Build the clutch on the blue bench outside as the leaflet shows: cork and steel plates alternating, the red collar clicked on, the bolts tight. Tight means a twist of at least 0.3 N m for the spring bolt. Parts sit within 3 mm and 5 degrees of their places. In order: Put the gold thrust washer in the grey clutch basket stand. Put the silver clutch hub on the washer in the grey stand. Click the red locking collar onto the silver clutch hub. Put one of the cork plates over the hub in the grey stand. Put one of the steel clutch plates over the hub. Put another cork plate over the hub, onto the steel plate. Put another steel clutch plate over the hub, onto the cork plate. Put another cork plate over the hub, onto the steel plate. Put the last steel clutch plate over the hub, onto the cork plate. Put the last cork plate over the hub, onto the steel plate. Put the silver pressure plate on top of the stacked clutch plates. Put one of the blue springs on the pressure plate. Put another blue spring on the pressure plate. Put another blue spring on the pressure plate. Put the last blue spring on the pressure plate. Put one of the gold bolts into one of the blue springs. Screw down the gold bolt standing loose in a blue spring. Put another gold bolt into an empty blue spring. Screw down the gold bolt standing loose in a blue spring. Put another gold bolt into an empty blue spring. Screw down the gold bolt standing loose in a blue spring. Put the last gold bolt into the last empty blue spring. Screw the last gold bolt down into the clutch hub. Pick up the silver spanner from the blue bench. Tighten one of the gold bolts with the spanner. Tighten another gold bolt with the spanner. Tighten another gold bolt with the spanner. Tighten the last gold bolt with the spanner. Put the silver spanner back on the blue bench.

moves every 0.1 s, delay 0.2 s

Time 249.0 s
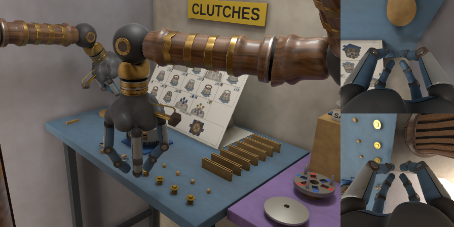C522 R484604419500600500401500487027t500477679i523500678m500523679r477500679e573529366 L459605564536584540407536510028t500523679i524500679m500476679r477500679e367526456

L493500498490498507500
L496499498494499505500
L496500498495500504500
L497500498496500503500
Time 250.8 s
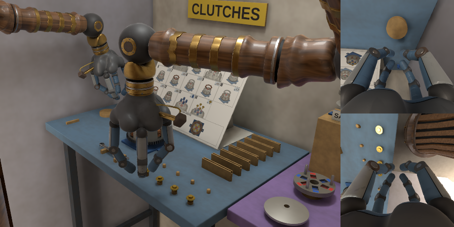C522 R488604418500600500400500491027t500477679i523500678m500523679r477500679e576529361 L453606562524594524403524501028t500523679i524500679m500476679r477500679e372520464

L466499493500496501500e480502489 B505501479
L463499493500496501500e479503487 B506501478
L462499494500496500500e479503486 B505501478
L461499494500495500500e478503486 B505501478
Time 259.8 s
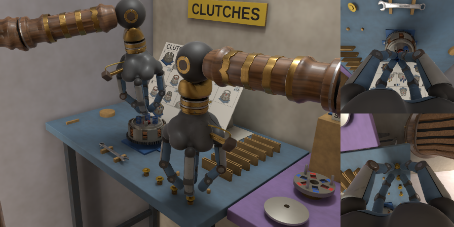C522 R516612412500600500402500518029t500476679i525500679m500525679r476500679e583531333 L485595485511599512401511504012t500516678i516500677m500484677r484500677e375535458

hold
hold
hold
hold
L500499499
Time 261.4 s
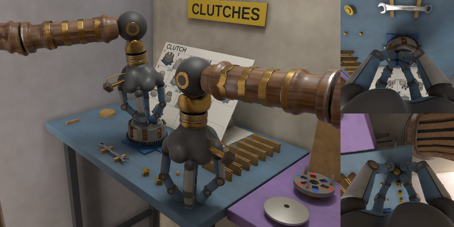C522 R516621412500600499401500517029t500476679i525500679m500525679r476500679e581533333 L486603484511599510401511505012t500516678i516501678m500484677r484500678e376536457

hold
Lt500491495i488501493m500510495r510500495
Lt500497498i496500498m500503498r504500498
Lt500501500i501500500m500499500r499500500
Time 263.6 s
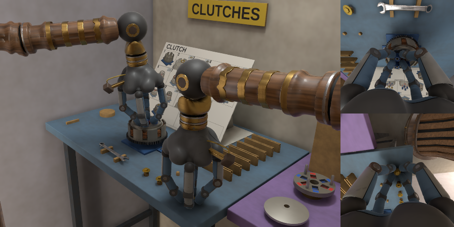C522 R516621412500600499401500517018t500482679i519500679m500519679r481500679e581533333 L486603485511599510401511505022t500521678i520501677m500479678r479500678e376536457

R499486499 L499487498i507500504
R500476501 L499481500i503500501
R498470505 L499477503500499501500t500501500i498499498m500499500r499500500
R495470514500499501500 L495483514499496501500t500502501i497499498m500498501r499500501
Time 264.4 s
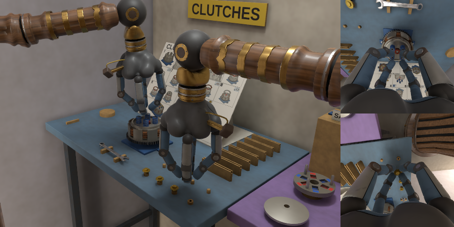C522 R513605420499600500401500516018t500481678i520500678m500519679r481500678e580528344 L483594493509599510401509496025t500523679i524500679m500478678r477500679e376533460

R483485554500497500500e476483549 L480503557498483502500
R483486554r499500500e473483547 L480503557498483502500
R483485554501498500500e471481545 L480502556498484501500
R483485554502497500500e468479544 L480502556498484501500
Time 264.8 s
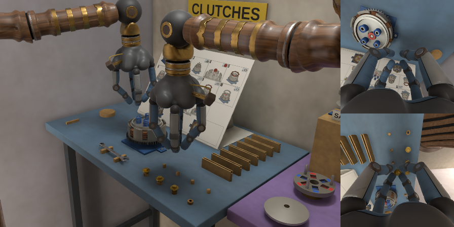C522 R506598444500600498401501511018t500481678i520500678m500519679r481500678e570520367 L474596519504600506404506472026t500523679i523500679m500477679r477500679e380530466

R483486555502497500500r501500500e465478542 L480502555498484502500
R483488556502497500500e460477541 L482502550499485502500
R484492554501497500500e455478538 L485502542499487501500
R486500547e454482532 L489500529500491501500
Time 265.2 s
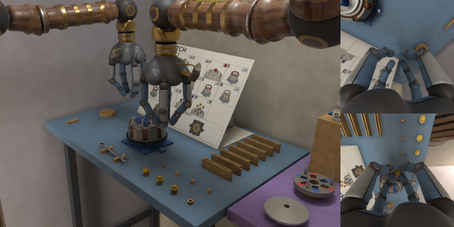C522 R499592469500600498400500507018t500481678i520500678m500519678r481500679e554511386 L466597544501600501414501449026t500523679i523500679m500477679r477500679e387524475

R489508537502498500500e457488524 L493499517501495501500
R494511524 L497498506
R498509512 L500498500
R501506503
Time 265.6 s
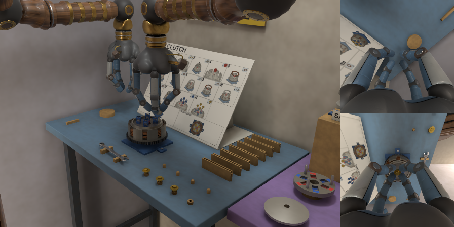C522 R493593489500600497400500503018t500481678i520500678m500519678r481500679e537505398 L462598556500600499421500439026t500523679i523500679m500477679r477500679e391521479

hold
hold
hold
R501502500496500501500
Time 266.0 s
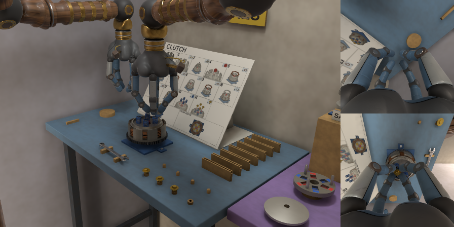C522 R492596491500600498400500504018t500481678i520500678m500519678r481500679e535505398 L462598555500600500420500439026t500523679i523500679m500477679r477500679e391522479

R502505502491501502500
R501505502489501502500
R500506499
R500505497
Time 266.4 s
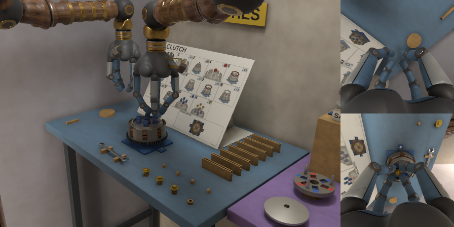C522 R493597492498599489400498504018t500481678i520500678m500519678r481500679e523502403 L462598555500600500420500439026t500523679i523500679m500477679r477500679e391522479

R501506496
R501504497
hold
R500499498500501500500
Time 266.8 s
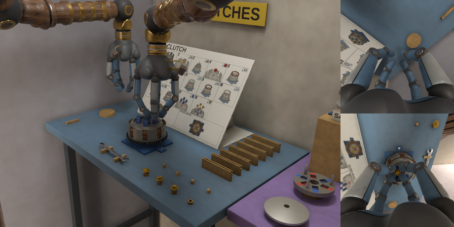C522 R493601491497599486400498505018t500481678i520500678m500519678r481500679e520502403 L462598555500600500420500439026t500523679i523500679m500477679r477500679e391522479

hold
R500498497500500500500
hold
Rt500499500m500500499r499500500
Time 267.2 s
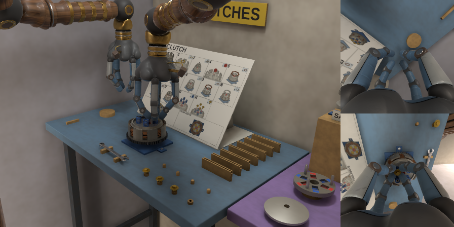C522 R493601492497599486400498505019t500481678i520500678m500519679r481500679e519502403 L462598556500600500420500439026t500523679i523500679m500477679r477500679e391522479

Rt500497500i502500500m500502500r497500500
Rt500496500i502500501m500503500r496500500
Ri502500501
hold
hold
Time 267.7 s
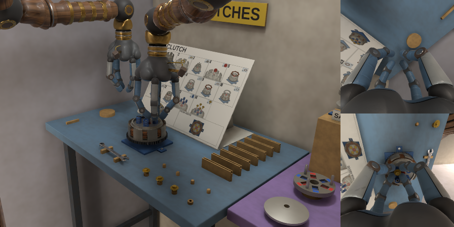C522 R493601492497599486400498505025t500477678i522500679m500522678r478500679e519502403 L462598556500600500420500439026t500523679i523500679m500477679r477500679e391522479

hold
hold
hold
R500498496
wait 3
R500495497504500499500
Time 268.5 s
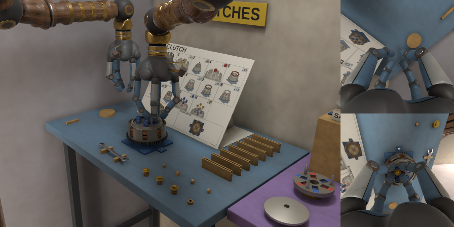C522 R493601491497599486400498505026t500477678i522500679m500522678r477500679e520502403 L462598556500600500420500439026t500523679i523500679m500477679r477500679e391522479

R500492496508500498500
R501491495510500498500
R500492495509500499500
R499494496505500500500
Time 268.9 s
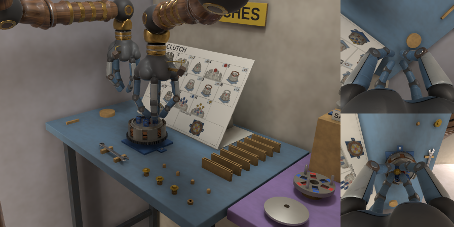C522 R493599491500600493400500505026t500477678i522500679m500522678r477500679e532505399 L462598556500600500420500439026t500523679i523500679m500477679r477500679e391522479

R499497498502500500500
hold
hold
hold
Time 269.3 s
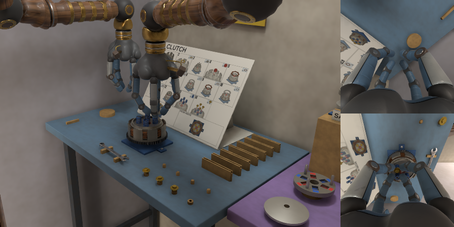C522 R493597491500600501400500505026t500477678i522500679m500522678r477500679e536507397 L462598555500600500420500439026t500523679i523500679m500477679r477500679e391522479

hold
R501499498
hold
hold
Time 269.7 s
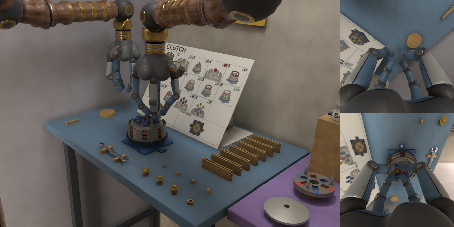C522 R493597491500600500400500505026t500477678i522500679m500522678r477500679e536507397 L462598556500600500420500439026t500523679i523500679m500477679r477500679e391522479

hold
Rt500504500i495500500m500496500r504500500
hold
Rt500504500i495500500m500496500r505500500
Ri499500500m500498500r502500500
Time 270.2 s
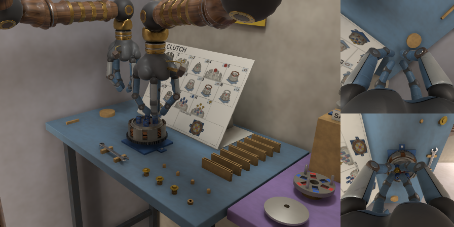C522 R493597491500600500400500505020t500480678i519500679m500520679r480500679e536507397 L462598556500600500420500439026t500523679i523500679m500477679r477500679e391522479

Rt500506497i490500495m500490495r510500495
Rt500501501i499500500m500498500r502500500
Rt500503499i493500497m500494497r507500497
Rt500510495i485500491m500486492r515500492
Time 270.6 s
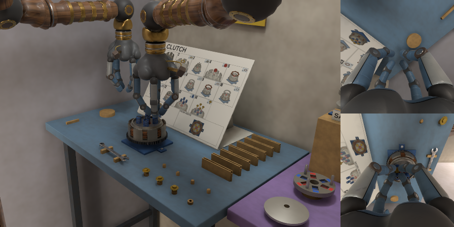C522 R493597491500600500400500505010t500484677i514500677m500514677r486500677e536507397 L462598556500600500420500439026t500523679i523500679m500477679r477500679e391522479

R500499499500489500500t500501500i499500500m500499500r501500500e496491506
R500499499500470500500t500500501i500501500m500500501r499501500
R500498499500457500500t500497502i506500503m500505503r494501503e497490505
R500499497500454500500
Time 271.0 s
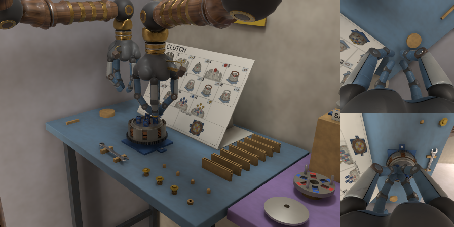C522 R493597491500600500400500492007t500486677i511500676m500512676r489499676e537504398 L462598555500600500420500439026t500523679i523500679m500477679r477500679e391522479

R501498498500454501500i504500502
R500499498500453501500
R500499498500453500500e495493504
R500498498500453500500
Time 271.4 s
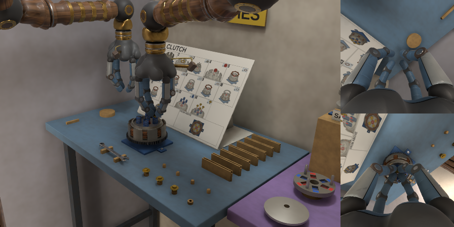C522 R493597491500600500429500430013t500484679i516500679m500516678r484500678e538502398 L462598556500600500420500439026t500523679i523500679m500477679r477500679e391522479

R500498499500453500500
R500499499501455500500e495495504
R499503498501471501500
R499507497500492501500
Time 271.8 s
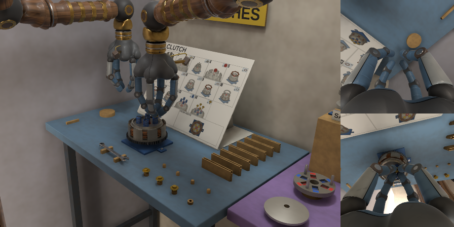C522 R493597491500600500492500400013t500484679i516500679m500516678r484500679e538500400 L462598556500600500420500439026t500523679i523500679m500477679r477500679e391522479

R499507497500517500500e488518496
R499504498500537499500e485528491
R500504497500547500500
R501503497500549500500r500499501
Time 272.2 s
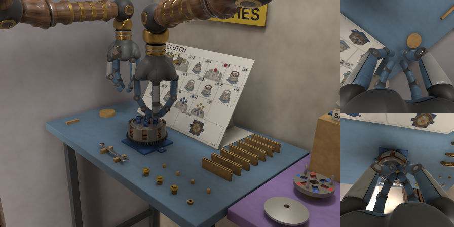C522 R493599491499600500491500400013t500484679i517500679m500517679r484501678e535506398 L462598555500600500420500439026t500523679i523500679m500477679r477500679e391522479

R501503497500549499500m500499500
R500503497500549499500
R500502497500549500500i499501499
R500503497499548500500t500501500i498501499r502498499
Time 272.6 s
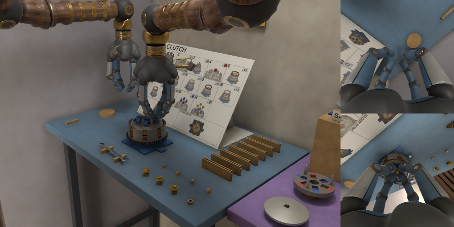C522 R493599491500600501428500431014t500483679i517499679m500517679r483501680e534511396 L462598555500600500420500439026t500523679i523500679m500477679r477500679e391522479

R500503497499548500500m499498500e490503501
R500503497500549499500
R500503497500550499500
R500503497500551500500
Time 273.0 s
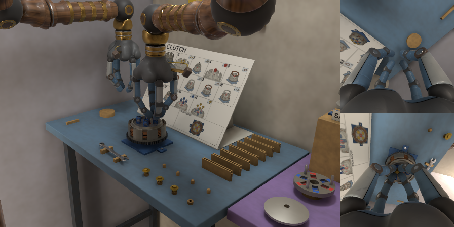C522 R493599491500600501400500496014t500483679i517500679m500517679r483500680e532513395 L462598555500600500420500439026t500523679i523500679m500477679r477500679e391521479

R501503497500551500500r502499499
R501503497499551500500i498501500m500497499e490503501
R500503497499551500500t500502499r503499498
R500503497500551499500i497501499m500497498
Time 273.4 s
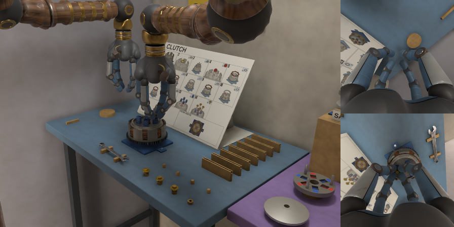C522 R493599491500600500431500572014t500483679i517500679m500517680r483500680e530516393 L462598555500600500420500439026t500523679i523500679m500477679r477500679e391522479

R500503497500551499500i497501499
R500503497500550500500e490503500
R501503497500550500500
R501503497500551500500m500496498
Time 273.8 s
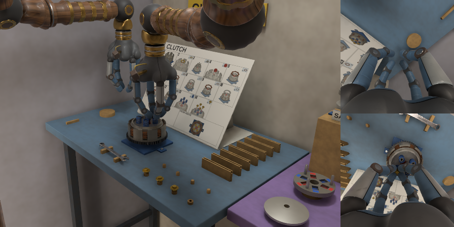C522 R493599491500600500490500599014t500483679i517500679m500517679r483500679e527519392 L462598555500600500420500439026t500523679i523500679m500477679r477500679e391521479

R500503497500551499500i497501498r504499498
R500503497499551499500r504499499
R501503497500551500500t500502499e491503501
R500503497500551500500
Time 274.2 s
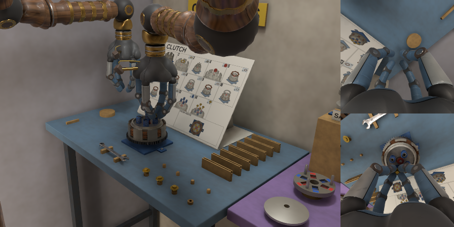C522 R493599491500600500560500580014t500483679i517500679m500517679r483500679e524521391 L462598555500600500420500439026t500523679i523500679m500477679r477500679e391521479

R500503497500551499500
R500503497500551499500
R500503497500551500500r504500498
R500503497500551500500i496500498e492502500
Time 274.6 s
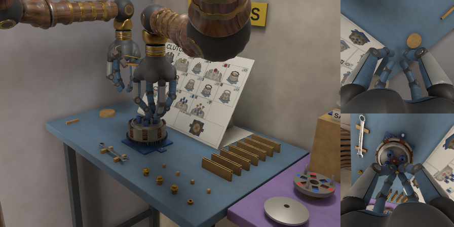C522 R493599491500600500599500517014t500483679i517500679m500517679r483500679e521524390 L462598555500600500420500439026t500523679i523500679m500477679r477500679e391521479

R500503497500551499500m499496498
R500503497500550499500m499495498r504499498
R500500497500537500500t500503499
R501495497500518500500i496501499
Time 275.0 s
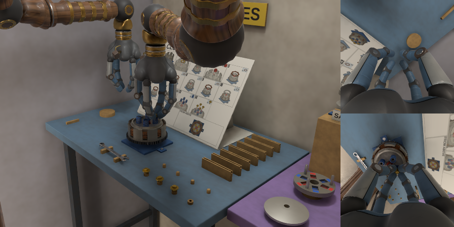C522 R493599491500600500583500445014t500483679i517500679m500517679r483500679e518526389 L462598555500600500420500439026t500523679i523500679m500477679r477500679e391521479

R501494497
hold
Rt500499501i501500501m500502501r498500501
Rt500498500m500503501r497501501
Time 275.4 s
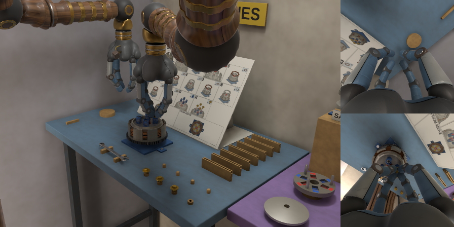C522 R493598491499600500567500426007t500486678i514501678m500513677r487499678e518527388 L462598556500600500420500439026t500523679i523500679m500477679r477500679e391522479

Rt500498500i502499500
Rt500499500i502499500
hold
R500499499
hold
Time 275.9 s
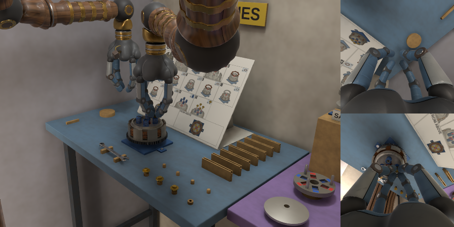C522 R493598491500600500567500426012t500484679i516500679m499516678r484500678e518527388 L462598556500600500420500439026t500523679i523500679m500477679r477500679e391521479

hold
R499499498500497500500
R499499498500479500500
R500498498500461500500
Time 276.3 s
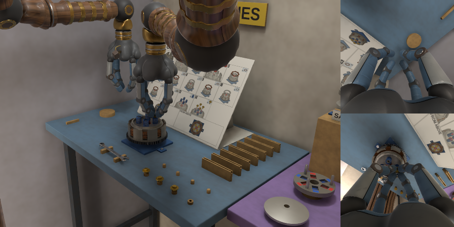C522 R493598491500600500568500427012t500484679i516500679m499516678r484500679e517527389 L462598556500600500420500439026t500523679i523500679m500477679r477500679e391521479

R501498498500453500500e508489507
R500499498500451500500
R501499499500451501500
R500499499500451501500
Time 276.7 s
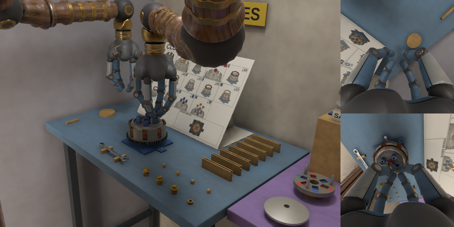C522 R493598491501600500599499484012t500484679i516500679m499516678r484500679e521525390 L462598556500600500420500439026t500523679i523500679m500477679r477500679e391522479

R500499498500451500500
R500499498500451500500e506489506
R500498498500451501500
R501498498500451501500
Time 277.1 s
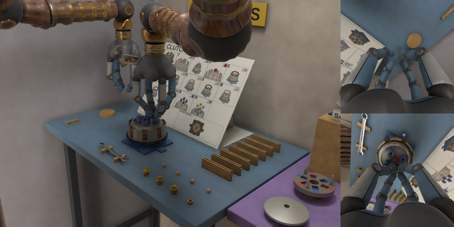C522 R493598491501600500578500563012t500484679i516500679m499516678r484500679e524522391 L462598556500600500420500439026t500523679i523500679m500477679r477500679e391522479

R500499498500451501500
R500499499500451500500
R500499499500451500500
R500499498500451500500e503488507
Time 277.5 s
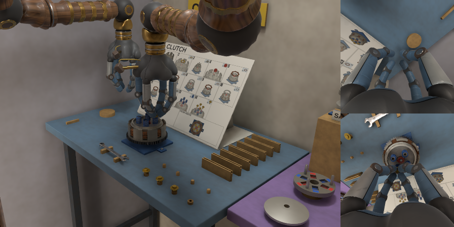C522 R493598491500600500523500597012t500484679i516500679m499516678r484500679e527520392 L462598556500600500420500439026t500523679i523500679m500477679r477500679e391522479

R500499498500452500500
R501498498500452500500
R499499498500451501500
R500498498500451501500
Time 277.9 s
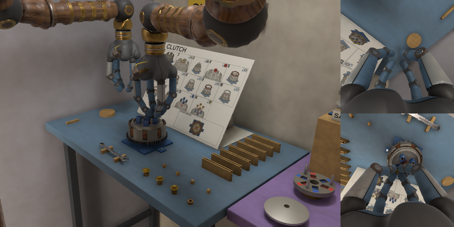C522 R493598491501600500451500587012t500484679i516500679m499516678r484500679e530517393 L462598556500600500420500439026t500523679i523500679m500477679r477500679e391521479

R500498498500451500500e502488507
R500498498500451500500
R500499498500451500500
R500499498500451500500
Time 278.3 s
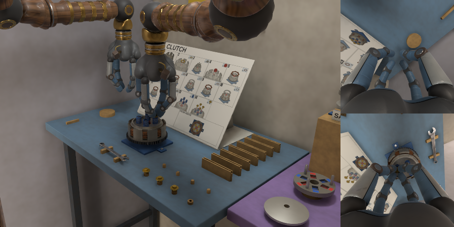C522 R493598491500600500405500531012t500484679i516500679m499516678r484500679e532513394 L462598556500600500420500439026t500523679i523500679m500477679r477500679e391521479

R500499498500451500500
R500499498500451500500
R500498499500451501500e499489506
R501498499500451501500
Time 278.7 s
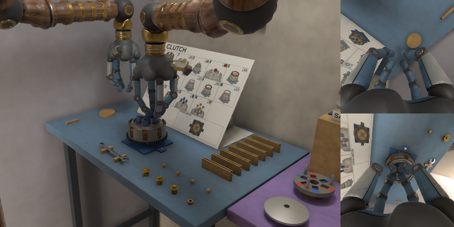C522 R493598491500600500409500458012t500484679i516500679m499516678r484500679e534511395 L462598556500600500420500439026t500523679i523500679m500477679r477500679e391521479

R501499498500452500500
R500499498500452500500
R499498499501451500500e501480510
R499499498501455501500e504470514
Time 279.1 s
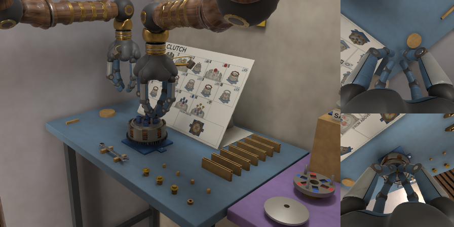C522 R493598491500600500461500408012t500484679i516500679m499516678r484500679e535508397 L462598556500600500420500439026t500523679i523500679m500477679r477500679e391521479

R501503498500474500500
R500506498500497500500
R498505498500522501500e488519495
R499503498500541501500m500501501e484534489
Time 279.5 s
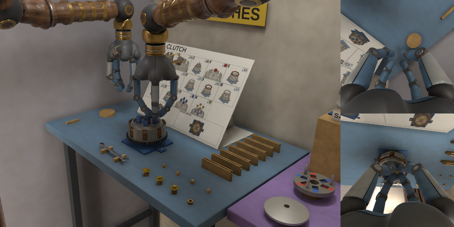C522 R493599491500600500500500400012t500484679i517500679m500516678r484500678e536501400 L462598556500600500420500439026t500523679i523500679m500477679r477500679e391521479

R500504497500549500500i499501500r500499501
R501504497500550499500
R500503497500549499500m499499500
R500503497500549499500
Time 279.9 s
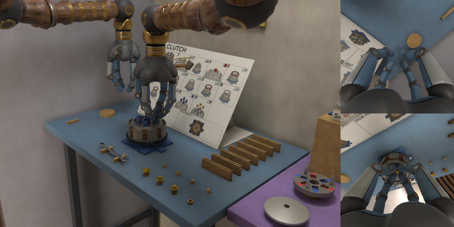C522 R493599491499600500439500421014t500483679i517499679m501517679r483500679e533511396 L462598555500600500420500439026t500523679i523500679m500477679r477500679e391521479

R500503497500549500500
R500503497500549500500i498502499
R500503497500549500500m499498499
R499503498500550499500r501500499
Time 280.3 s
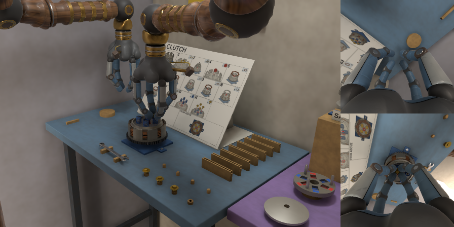C522 R493599491500600501402500481014t500483679i517499679m500517679r483500680e532514394 L462598555500600500420500439026t500523679i523500679m500477679r477500679e391521479

R499503498500551499500i497502499
R500503497500551500500
R500503497500551500500m499498500r501500499e490504501
R500503498500551500500
